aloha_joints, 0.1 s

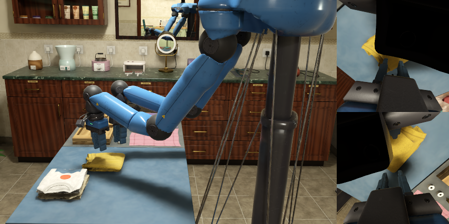R joints -23 24 88 8 -111 -40, 522 3 90, -4 13 -99, 91 -40 -9, 30. L joints -12 28 82 3 -113 -100, 565 99 91, -7 -4 -100, -91 40 5, 29. Torso joints 680. Base. Camera -102 1226 644, 30 -91 -30, -95 -32 2
[-0.212, 0.481, 1.437, 0.059, -1.980, -1.749, 0.31, -0.400, 0.417, 1.532, 0.144, -1.937, -0.700, 0.32, 0.680, 0.000, 0.000, 0.000]

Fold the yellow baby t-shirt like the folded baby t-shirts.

[-0.232, 0.543, 1.341, 0.039, -1.977, -1.875, 0.31, -0.384, 0.419, 1.536, 0.174, -1.946, -0.571, 0.32, 0.680, 0.000, 0.000, 0.000]
